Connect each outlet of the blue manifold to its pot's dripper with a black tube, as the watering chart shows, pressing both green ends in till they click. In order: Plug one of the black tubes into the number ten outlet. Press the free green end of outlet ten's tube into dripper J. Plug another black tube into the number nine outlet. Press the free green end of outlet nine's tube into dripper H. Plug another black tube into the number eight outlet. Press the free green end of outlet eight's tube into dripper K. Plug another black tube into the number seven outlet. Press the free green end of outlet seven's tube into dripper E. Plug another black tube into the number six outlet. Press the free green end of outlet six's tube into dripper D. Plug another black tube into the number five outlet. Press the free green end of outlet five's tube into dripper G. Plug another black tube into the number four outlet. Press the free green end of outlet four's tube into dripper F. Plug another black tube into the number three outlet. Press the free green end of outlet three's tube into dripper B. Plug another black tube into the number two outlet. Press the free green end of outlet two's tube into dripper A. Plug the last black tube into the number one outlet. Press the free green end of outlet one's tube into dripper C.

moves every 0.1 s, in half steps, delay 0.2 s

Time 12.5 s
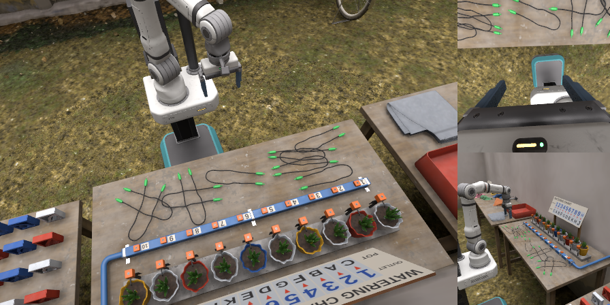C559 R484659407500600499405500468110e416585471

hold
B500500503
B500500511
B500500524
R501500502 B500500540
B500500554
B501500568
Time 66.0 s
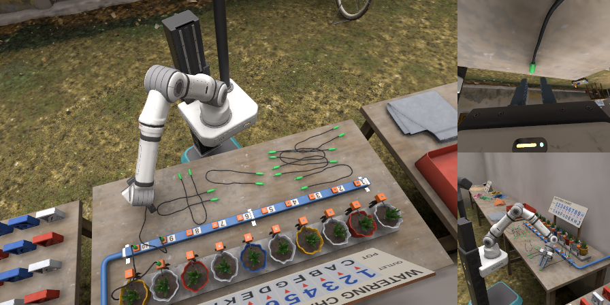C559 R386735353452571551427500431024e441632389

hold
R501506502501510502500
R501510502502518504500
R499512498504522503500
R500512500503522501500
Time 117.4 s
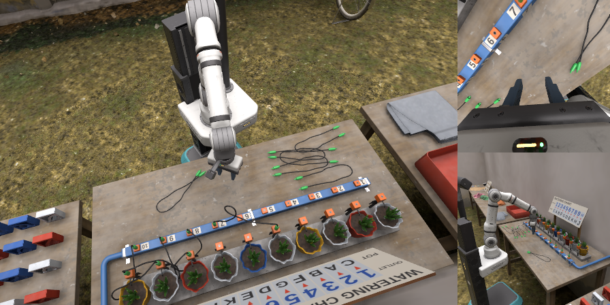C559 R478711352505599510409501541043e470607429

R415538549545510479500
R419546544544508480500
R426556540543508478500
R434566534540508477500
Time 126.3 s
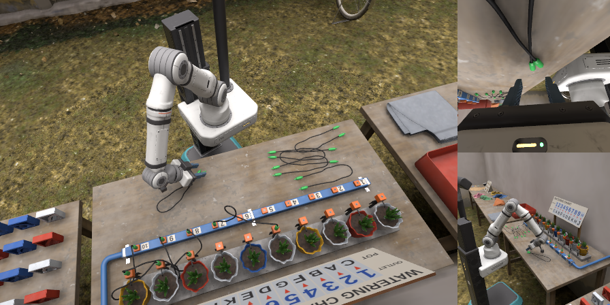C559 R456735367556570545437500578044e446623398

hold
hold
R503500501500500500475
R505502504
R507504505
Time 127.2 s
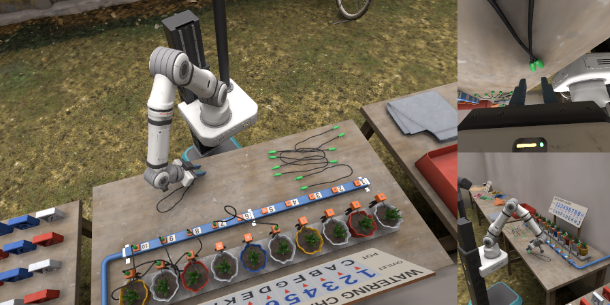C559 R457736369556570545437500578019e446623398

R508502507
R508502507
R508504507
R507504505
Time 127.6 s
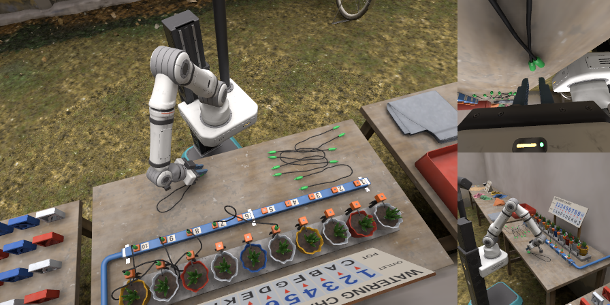C559 R459736370556570545437500578019e447623399

R507504505
R505506506
R504508503
R501510502
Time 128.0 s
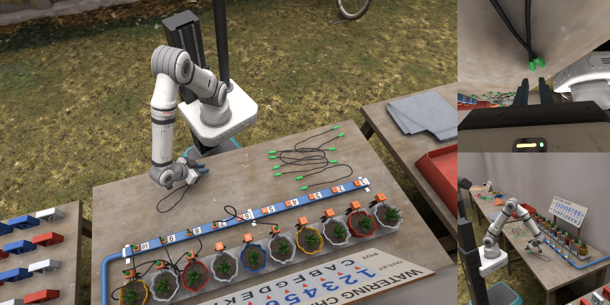C559 R461737371556570545437500578019e448623399

R500512500
R500512500
R500510500
R500510500
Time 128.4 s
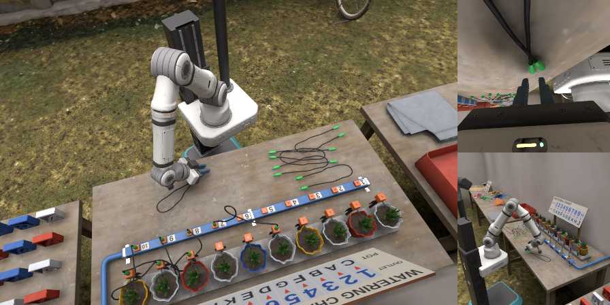C559 R461740372556570545437500578019e447624397

R500510500
R500508500
R500506500
hold
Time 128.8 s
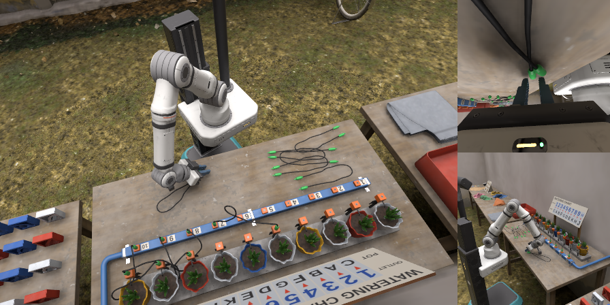C559 R461742371556570545437500578019e447625396

hold
hold
R500500500500500500481
hold
hold
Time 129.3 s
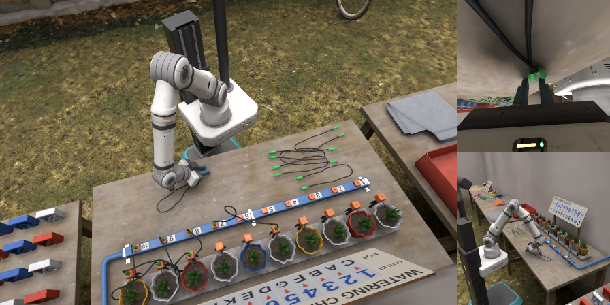C559 R461743371556570545437500578015e447625396

hold
hold
hold
R500492500
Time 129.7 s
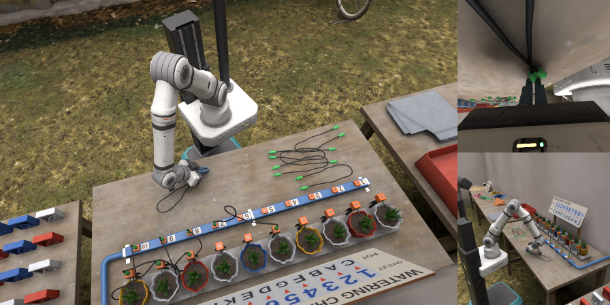C559 R461743371556570545437500578004e447625396

R500480500
R495474507498498501500
R487476518500492500500
R477484530500484500500
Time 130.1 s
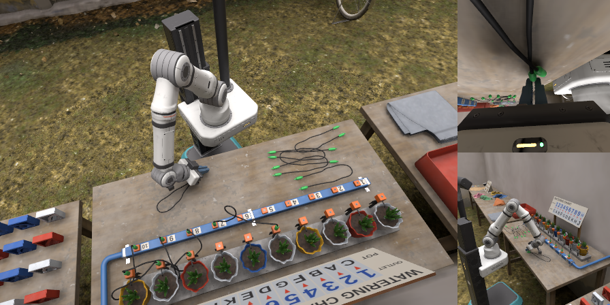C559 R460738373555570546436500577004e447623398

R467496537500478500500
R469508536500480500500
R480518526500488500500
R491522514500494500500
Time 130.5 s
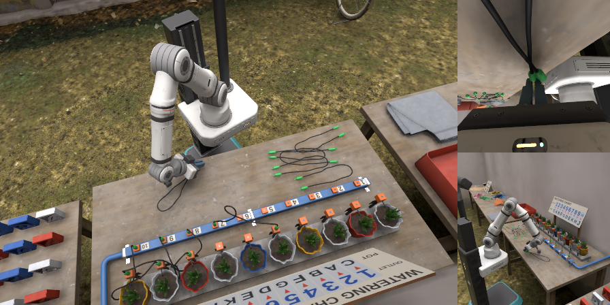C559 R454739380548570552426500568004e446622400

R497520504
R500514500
hold
hold
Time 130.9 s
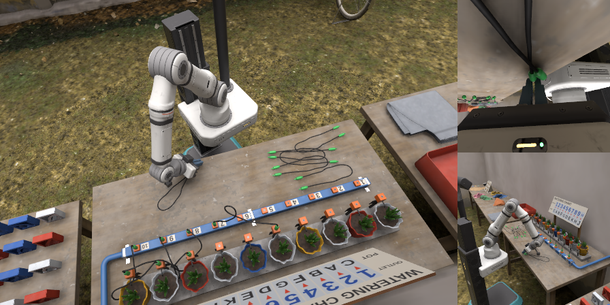C559 R453742381548570553425500566004e445624398

hold
hold
R500500500500500500536
hold
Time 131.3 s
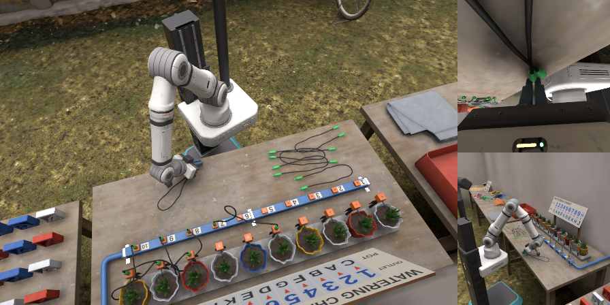C559 R453742381548570553425500566004e445624398

hold
hold
hold
hold
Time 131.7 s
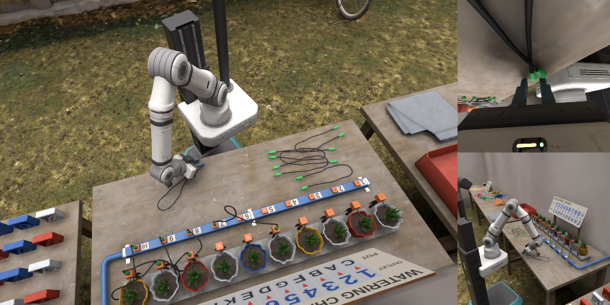C559 R453742381547570553425500566032e445624398

hold
R495490496
R491478491
R484472481
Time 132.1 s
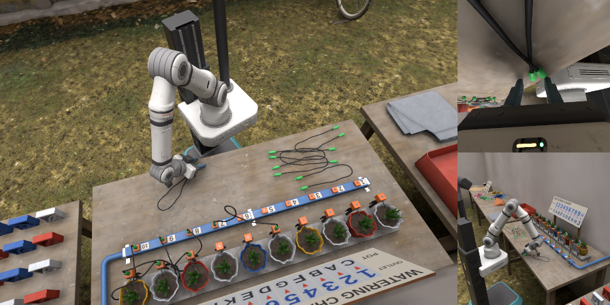C559 R453741380547570553425500566040e445623398

R474476471
R478486475
R490494489
hold
